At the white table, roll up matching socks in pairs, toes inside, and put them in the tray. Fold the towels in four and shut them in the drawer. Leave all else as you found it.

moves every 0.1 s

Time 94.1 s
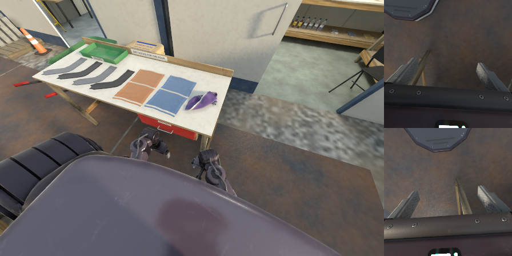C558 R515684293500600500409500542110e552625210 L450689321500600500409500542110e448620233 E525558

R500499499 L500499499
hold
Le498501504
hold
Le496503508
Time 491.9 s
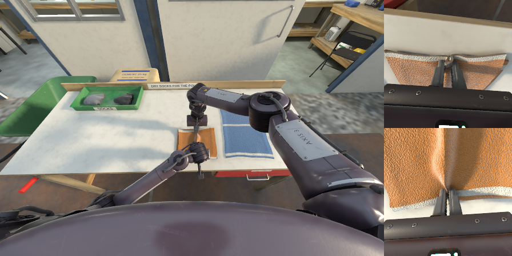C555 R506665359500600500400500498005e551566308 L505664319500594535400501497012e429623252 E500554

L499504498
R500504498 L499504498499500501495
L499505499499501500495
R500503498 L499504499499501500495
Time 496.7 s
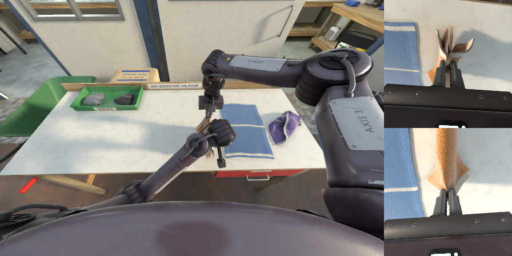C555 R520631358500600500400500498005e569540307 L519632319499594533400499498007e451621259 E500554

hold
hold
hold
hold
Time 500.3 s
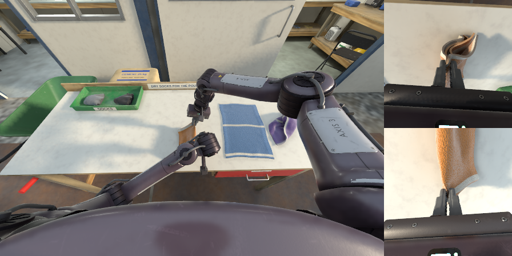C555 R502647358478597499403478498005e566553308 L501647318478591534403477498007e435621261 E500554

R515511499500500505500 L516512499500500504500
R516511499500500505500 L515512499500500504500
R516512499500500505500 L515511500500500504500
R515511499500500505500 L515511499500500504500
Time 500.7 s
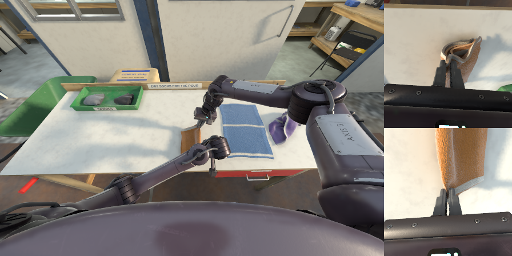C555 R509652358471596499404471498004e574557306 L508652318472590534404471498007e441619266 E500554

R515511499500500504500 L515511499500500505500
R515511499500500504500 L515511499499501505500
R515511499500500505500e511505495 L515511500500501504500
R515511499500500505500 L515511499500500504500
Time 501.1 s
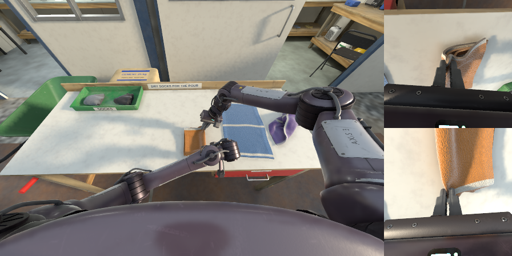C555 R516658358464593499407464498004e580560303 L515658318465587534407464498007e449617269 E500554

R514510499500500504500 L514510499500500504500
R512508499500500503500 L511509499500500503500
R508505499500500503500 L508506499500500502500
R503502499
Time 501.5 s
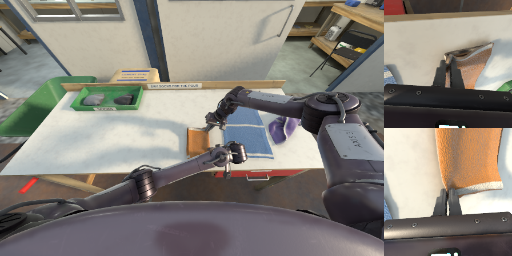C555 R521662358460591499409460498004e584562302 L520662318461586534409459498007e456615271 E500554

R500500499 L500500499
hold
hold
hold
hold
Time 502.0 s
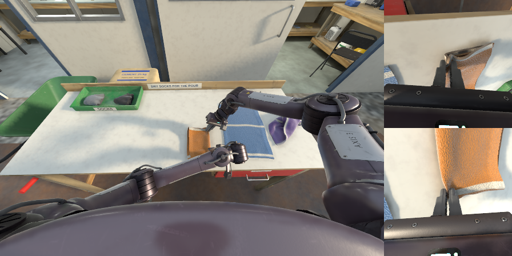C555 R522662358459591499409459498004e584562302 L521662319461586534409459498007e456615271 E500554

R501498500500500500522 L501499499500500500521
R502497500 L502498499
R501497500
hold
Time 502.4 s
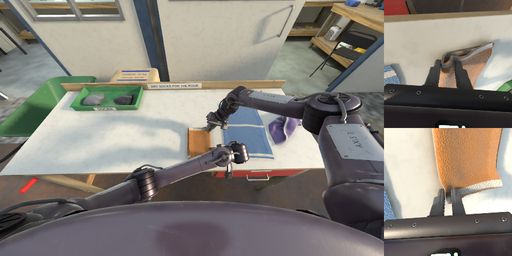C555 R522661359460591499409460498019e584562301 L521661318461586534409459498028e457614271 E500554

hold
hold
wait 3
L498499500
hold
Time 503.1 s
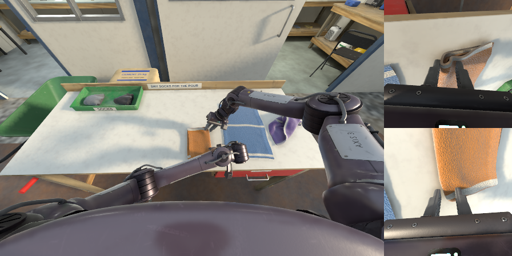C555 R522661359459591499409459498026e585562301 L521661319461586534409459498028e457614271 E500554

hold
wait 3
Le499497504
hold
L499499499e500497505
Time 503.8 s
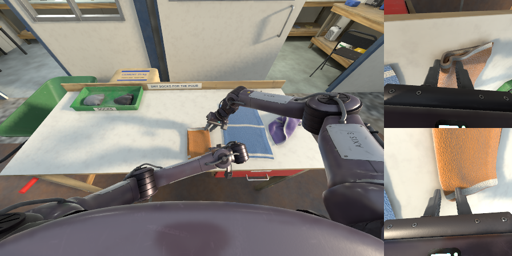C555 R522661359459591499409459498026e584562301 L521662319461586534409459498028e456614272 E500554

R502495498500500499500 L502495499500500499500e501497505
R505491498500500498500 L504491499500500498500
R507486499501501497500 L507486499500500497500
R508484499501501497500 L509484499500500497500
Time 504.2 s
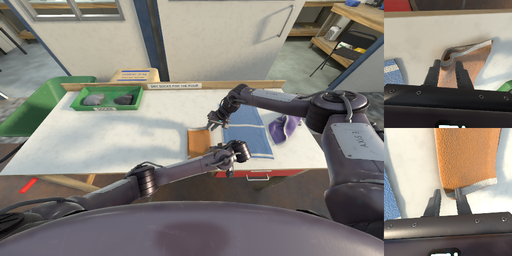C555 R524658358462592499408462498026e586559301 L523658319463587533408461498028e457613273 E500554

R508485499500500498500 L509485499500500497500
R506490498500500498500 L506489499500499498500
R502494499 L502494499
L500498499500500499500
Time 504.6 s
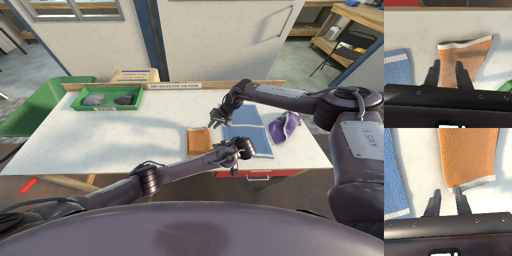C555 R527654359464593500407464498026e588557300 L526654319465588533407464497028e459612274 E500554

hold
hold
L499499499
R500495498e496495502 L499495499e501495501
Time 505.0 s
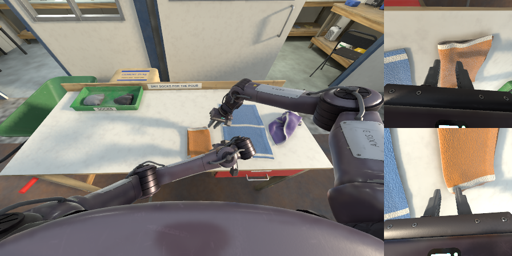C555 R527654359464593500407464498026e588557300 L526654319466588533406465498028e458612274 E500554

R500488499e496488502 L499488499e501488501
R499481499e497483502 L499481499e501482500
R499476498e497480501 L499476499e502479500
R499472498e498478501 L499473499e502478501
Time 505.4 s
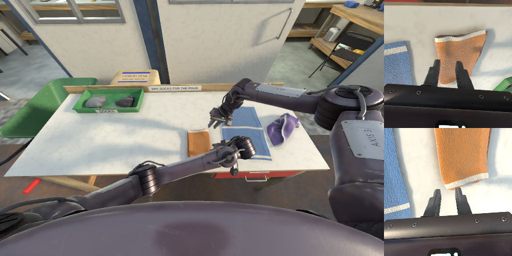C555 R527653358464593500407464498026e588556300 L526653319466588533406465498028e458612274 E500554

R499476499e497479502 L499476499e502478501
R499478499e496480502 L499479499e501478501
R499479499e496481502 L499479499e501479500
R499479499e497481502 L499479499e501479500
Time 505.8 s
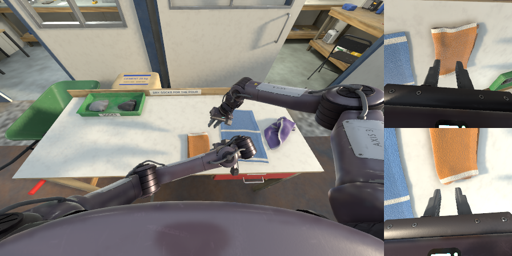C555 R527652359464593500407464498026e589555300 L526652319466588533406465498028e458612274 E500554

R499479499e497481502 L499479499e502479500
R499479498e497481502 L499480499e501479500
R499482498e496482502 L499482499e501480500
R500487499e495486502 L498488499e501482499
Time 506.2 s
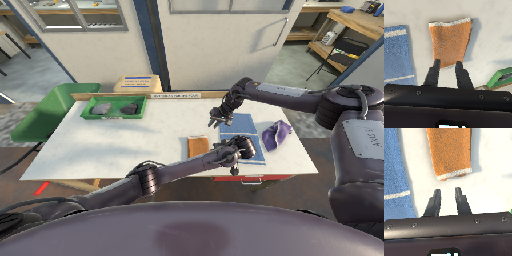C555 R527652358464593500407464498026e588555300 L526652319466588533406465498028e458612274 E500554

L498495499
hold
L499499499
hold
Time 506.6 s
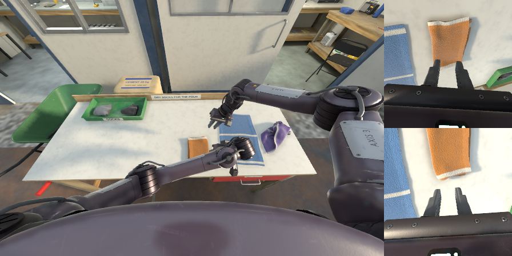C555 R527654359464593500407464498026e588556300 L526654319466588533406465498028e458612274 E500554

hold
R500499498500498499518 L496499501500501500516
R501500498500496499500 L492501504500503499500
R504502499501494498500 L487505508499505498500
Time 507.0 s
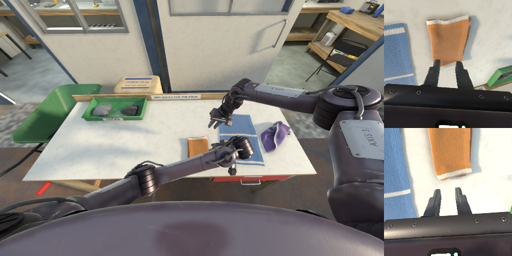C555 R527654358465594499407465495026e587556301 L524654320467588533406465500028e456613274 E500554

R507504500501491496500 L481507511499507497500
R509505501501488495500 L477509514499509496500
R510506500502486495500 L474510517499510495500
R511506500502485495500 L472511518499511495500
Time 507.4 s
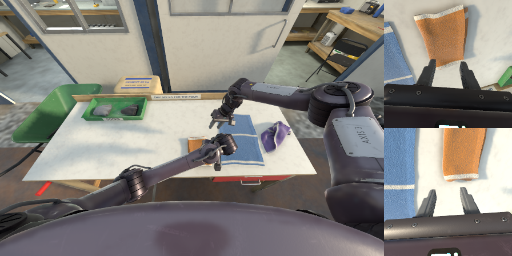C555 R532657359471596495407471479044e584555302 L516658326477591535405471512044e445616270 E500554

R512506499501485495500 L472511518499512495500
R512506500501485495500 L473511518498512495500
R511506500502485495500 L473510518498511495500
R509506499502486495500 L475509516498512496500
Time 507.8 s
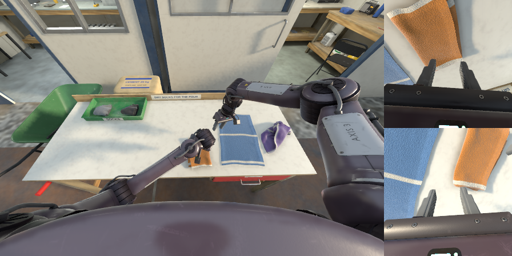C555 R537660360480598491413478457044e578554305 L504663335490593535407479530044e436620262 E500554

R507506498502487496500 L478508514498513498500
R503505496502487497500 L482507511497513499500
R501505495502487497500 L486505508496513500500
R499505494502487498500 L489504505496514501500
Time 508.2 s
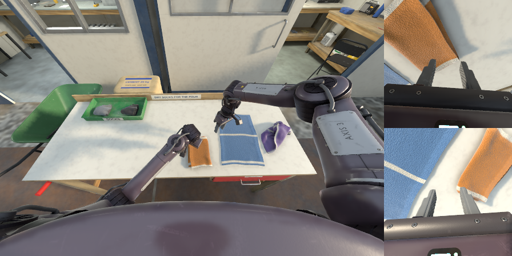C555 R540663359487599491422484439044e575554306 L496667340499595532415483549044e437623255 E500554

R497505494502488499500e495506501 L490503505496515502500
R496505494502488499500e497509499 L490503505496515503500
R497505493502488498500e496507500 L490503505496515503500
R497504494503488498500 L490502505496515502500
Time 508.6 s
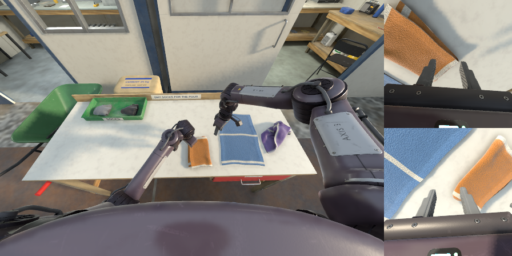C555 R538665357491599491435488425044e575555306 L492668343502597525429484569044e441623254 E500554

R496504494503488499500 L490502504496515502500
R496505493502487499500 L490503504496515502500
R496504494502488499500e496506501 L490502504496515502500
R496504494502488499500e497507501 L490502505496515503500
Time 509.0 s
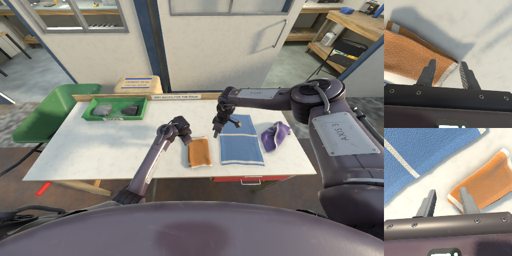C555 R537668355494600494450492414044e575556306 L487670345504598518448487584044e446623256 E500554

R497505494502488499500 L490503505496515503500
R497505494502488499500 L490503504496515502500
R496504494502488499500 L490502504496515502500
R496504494502488498500e496507500 L489502505496515503500
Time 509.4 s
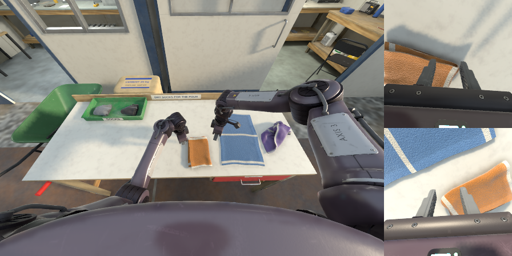C555 R535670352496600496467495406044e574556306 L483671348504599511470491595044e448621261 E500554

R496504494502488498500 L489502504496515503500
R497505494502488499500 L489502504496514502500
R497505494502488499500 L490502504496514502500
R497504495502490499500 L491502504496513502500
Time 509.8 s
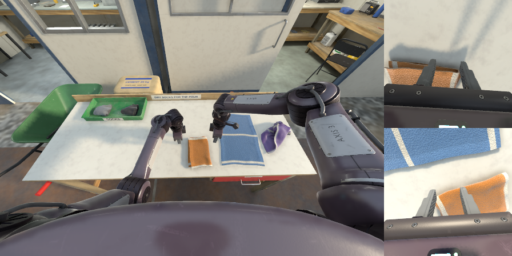C555 R534673350499600498485498401044e574558306 L479673350502600504492496600044e449618267 E500554

R497503496502491499500 L492501503497510502500
R498502496501494499500 L494501501498507501500
R499500497500496500500 L496500500499505501500
R499499498
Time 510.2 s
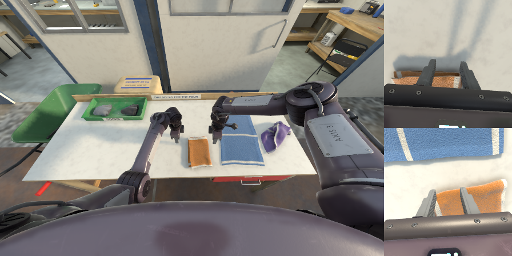C555 R533674349500600500496500400044e573558306 L476674352500600500505500600044e449616270 E500554

hold
hold
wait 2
L500500498
hold
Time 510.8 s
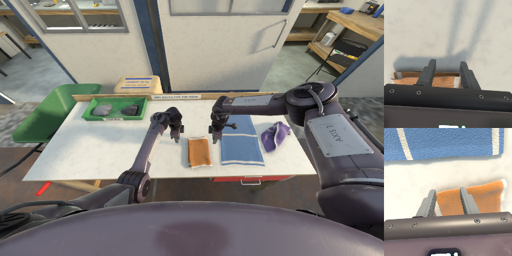C555 R533674349500600499496499400044e573558306 L476674352500600500505500600044e449616270 E500554

hold
hold
B500498500
B502491500
B504481500
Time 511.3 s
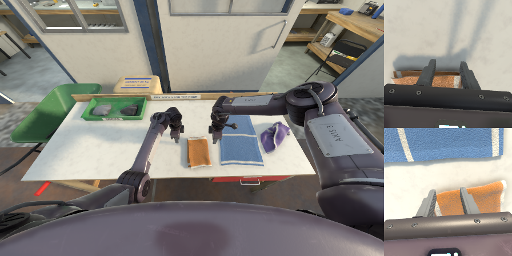C555 R534674350500600500496500400044e574558306 L477674352500600500505500600044e450616270 E500554

L503499499500500500500 B507471500
B508462500
B510455500
B511449501
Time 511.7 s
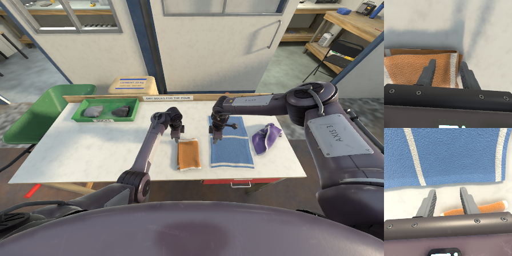C555 R534674349500600499496499400044e571558305 L477674352500600500505500600044e447616270 E500554

R500499498 B512445501
L499499499 B513442501
B513441500
B513441500
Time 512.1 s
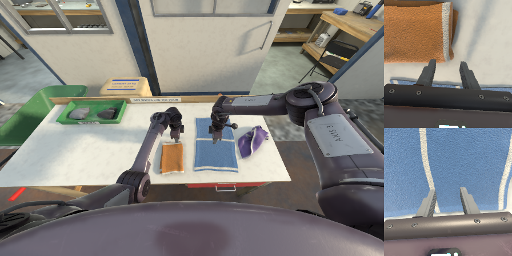C555 R533674349500600500496500400044e573558306 L476674352500600500505500600044e449616270 E500554

B512444501
B511448501
B510454500
B509461500
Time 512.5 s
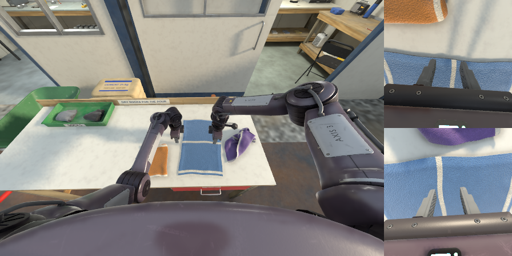C555 R532674349500600499496499400044e570558305 L476674352500600500505500600044e446616269 E500554

B507469500
B505477500
B503487500
hold
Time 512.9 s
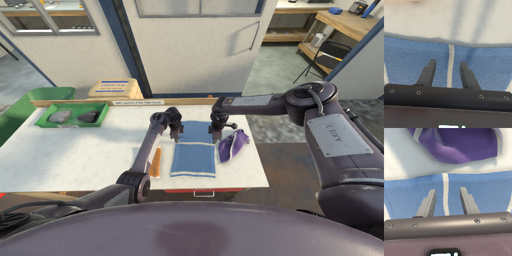C555 R532674349500600499496499400044e571558305 L475674351500600500505500600044e447616270 E500554

hold
R498505498 L497505499 B500500500
R500512498 L499512499
R502521499 L500520500
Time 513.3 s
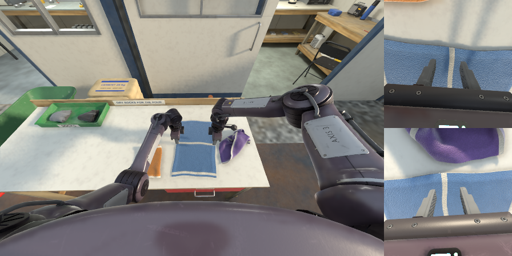C555 R533678349500600499496499400044e573560306 L476678352500600500505500600044e448616271 E500554

R502525500 L499525501
R500524498501501500500e493525497 L498524500
R499519498 L498520499
R500515497 L499515498
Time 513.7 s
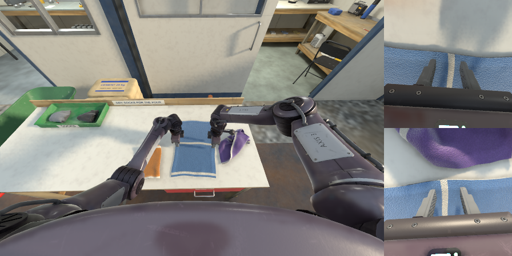C555 R533688349500600500495500400044e570568305 L475688352500600500505500600044e444615273 E500554

R499511498 L499511499
R500508499 L500508499
R500506499 L500505499
R500503499 L500502499
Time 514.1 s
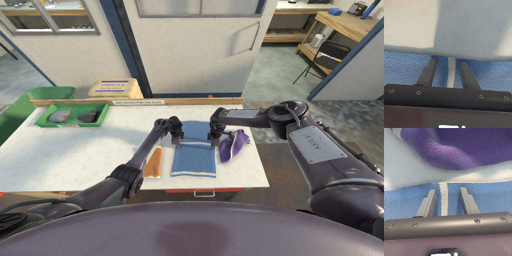C555 R533692349500600500495500400044e568572304 L475692352500600500505500600044e443614274 E500554

hold
hold
L500499498
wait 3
R501498499
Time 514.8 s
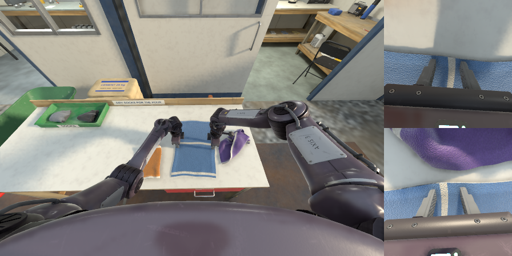C555 R533692349500600500495500400044e568572304 L475692352500600500505500600044e443614274 E500554

hold
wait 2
R500500498 L500500499
R500501498 L500501499
L500502499
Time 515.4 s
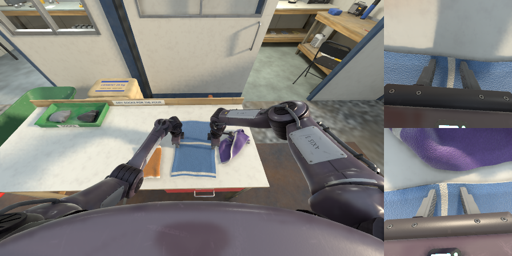C555 R533692349500600500495500400044e568572304 L476692352500600500505500600044e443614274 E500554

R500500499 L499502498
R500500499 L499502498
R500501499 L499502498
L499502498
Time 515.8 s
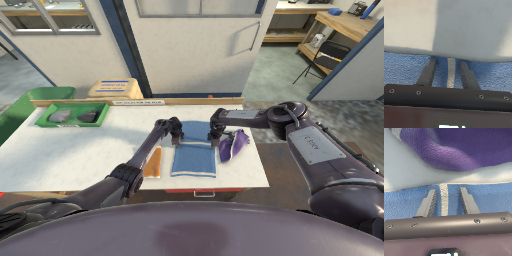C555 R533692349500600500495500400044e567572304 L475693352500600500505500600044e443614275 E500554

hold
R499499499
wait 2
R500499499500500500490 L499502498500500500490
R500500499500500500490 L499502498500500500490
R500501499500500500490 L499502498500500500490
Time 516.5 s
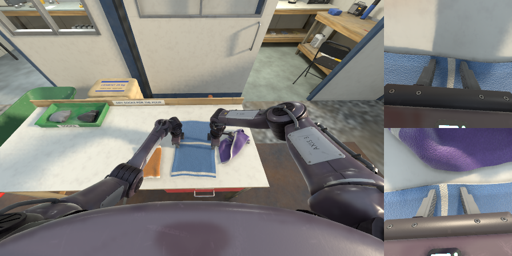C555 R533693349500600500495500400043e567573304 L475693353500600500505500600044e443614275 E500554

hold
R500500499500500500495
L499502498500500500492
hold
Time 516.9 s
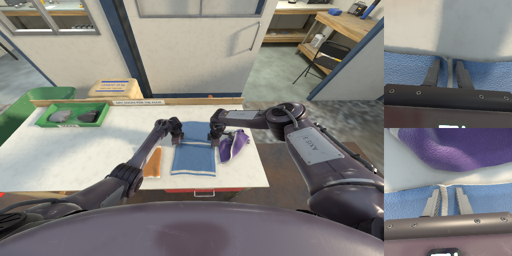C555 R533693349500600500495500400029e567573304 L475693353500600501505499600028e443614275 E500554

R500500499
R500501499
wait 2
L499502498499500500503
hold
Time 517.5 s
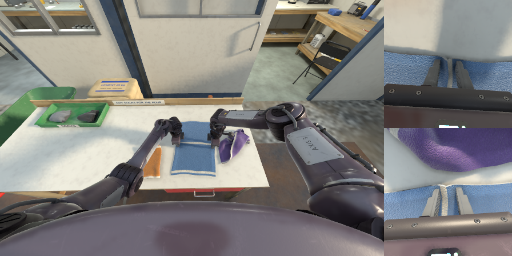C555 R533693349500600500495500400029e567573304 L475693353500600500505500600028e443614275 E500554

hold
hold
L499502498500500500497
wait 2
R500500499500500500490 L499502498500500500490
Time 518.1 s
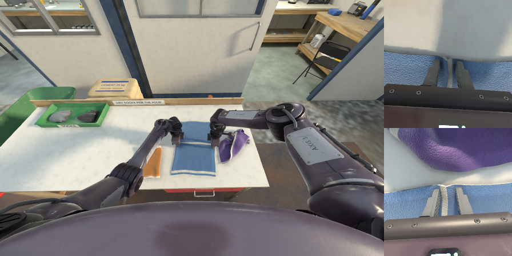C555 R533693349500600500495500400029e567573304 L475693353501600500505500600028e443614275 E500554

R500501499 L499503498500500500490
hold
L499502497500500500497
R500501499500500499497
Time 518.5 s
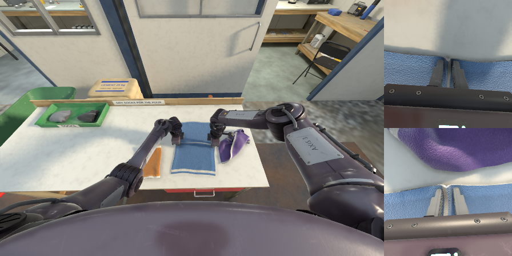C555 R533693350500600500495500400020e567573305 L475693353501600501505499600016e443614275 E500554

hold
hold
hold
hold
L500503498499500501503
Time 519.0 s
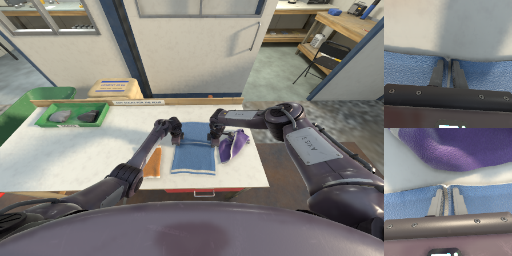C555 R533693350500600500495500400017e566573305 L475693353501600501505499600016e442614275 E500554

hold
hold
hold
hold
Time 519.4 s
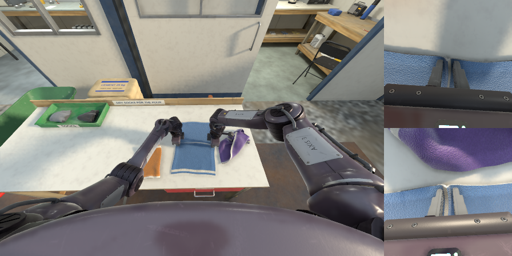C555 R533693350501600500495500400017e566573305 L475693353500600500505500600018e443614276 E500554

L499502497500501500497
hold
R500501498 L499503498500500500500
L500502497500500500509
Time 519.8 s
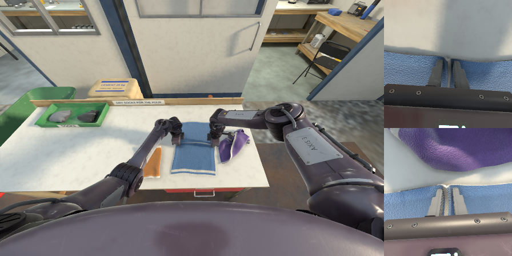C555 R533693350501600500495500400017e566573305 L475693353500600500505500600018e443614276 E500554

L500502497
L499503498
hold
hold
R500502498500500500492 L499502498500500500491
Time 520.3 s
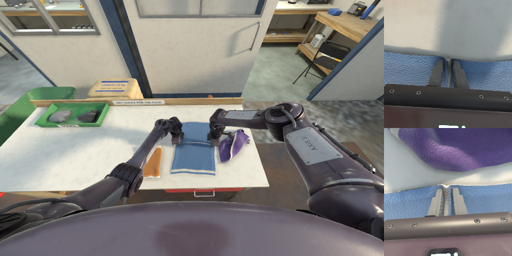C555 R533693350500600500495500400017e566573305 L475693353500600501505499600017e443614275 E500554

R500501498500500500492 L499503498500500500491
R500501498500500500492 L499503498499500500491
R500502498500500500494
hold
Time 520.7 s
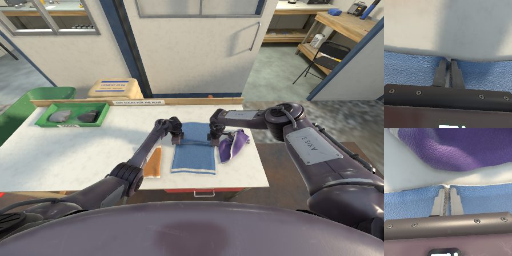C555 R533693350500600500495500400008e566573305 L475693353500600500505500600008e443614276 E500554

L499502497500500500495
hold
hold
L500503498
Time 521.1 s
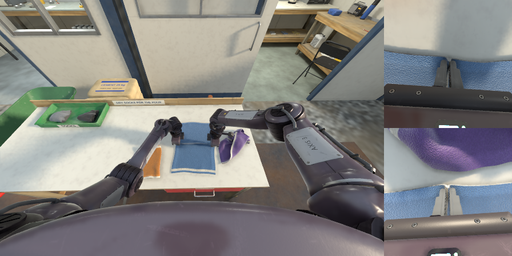C555 R533693350500600500495500400006e566573305 L475693353500600500505500600004e443614275 E500554

hold
hold
hold
L499502498
hold
hold
hold
hold
L500503498
hold
hold
hold
L499502498
hold
hold
hold
hold
L500503498
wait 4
L499502498
hold
hold
hold
L500503498
hold
hold
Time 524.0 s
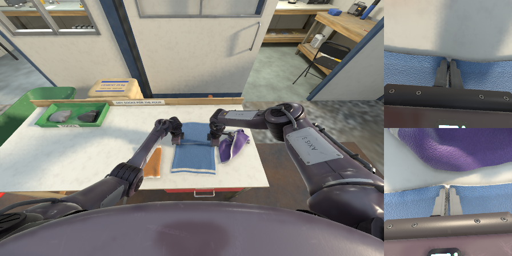C555 R533693350500600500495500400006e566573305 L475693353500600500505500600004e443614276 E500554

hold
hold
L499502498
hold
hold
hold
L500503498
hold
hold
hold
L499502498
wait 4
L500503498
hold
hold
hold
Le506503494
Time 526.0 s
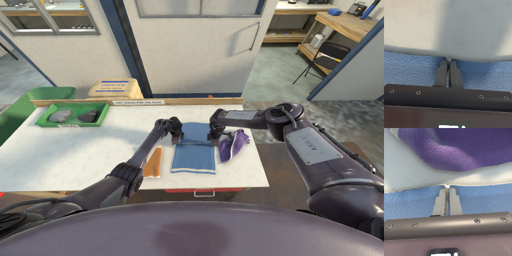C555 R533693350500600500495500400006e566573305 L476693353500600500505500600004e443614276 E500554

Le509506489
Le509505490
Le509504492
Le509503494
